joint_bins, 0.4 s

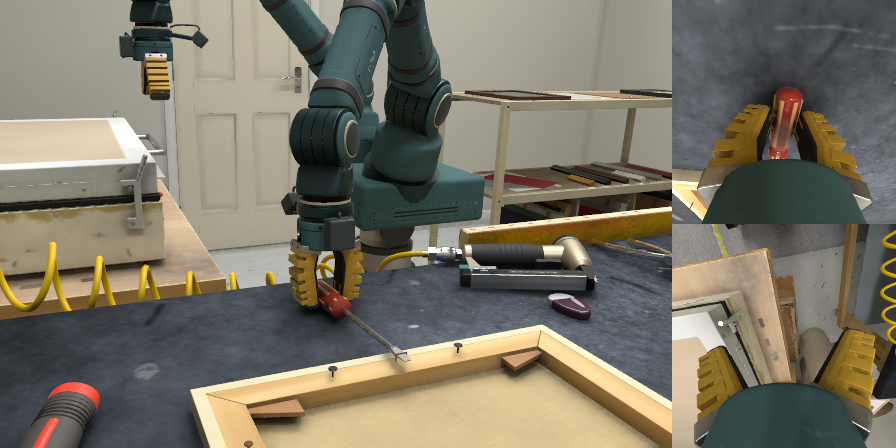R joints -30 47 5 72 -21 74 42, 564 99 227, 0 0 -100, 0 100 0, 87. L joints 35 35 -18 87 -8 41 47, 429 614 22, 0 7 -100, -100 0 0, 27. Torso joints 105. Camera 702 1289 323, -37 -89 -28, -92 38 2

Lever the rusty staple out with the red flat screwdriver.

128 128 128 128 128 128 128 254 130 120 134 137 120 124 104 56 128
